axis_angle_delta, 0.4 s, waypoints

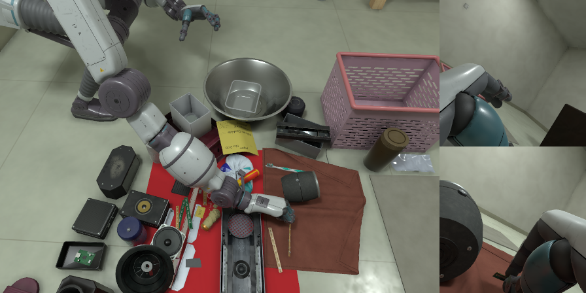R 855 -585 41, 63 -16 -76, 70 -30 65, 0, tips 22 49 153, 25 67 155, 8 55 79. L 488 54 348, 13 -98 -16, -91 -5 -40, 119, tips 21 13 152, 30 -130 154, 6 -130 154. Camera 631 -953 992, -3 57 -82, 100 6 0

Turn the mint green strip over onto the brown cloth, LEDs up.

right position: 0.0 0.0 -0.9; rotation: 0.97 -0.26 0.00 1.6; thumb: 0.1 0.6 -0.2; index: 0.1 -0.5 -0.2; middle: 0.0 -0.1 0.0
left position: 0.0 0.0 0.0
